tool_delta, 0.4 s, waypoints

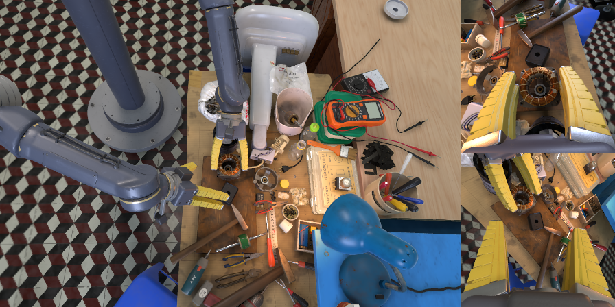R -4 782 211, 61 75 24, 65 -31 -70, 110. L 61 879 297, 0 61 -79, -100 0 -1, 76. Camera 952, 7 93 36, 100 -7 0

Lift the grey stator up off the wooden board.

R499500499 L498500501500499500490
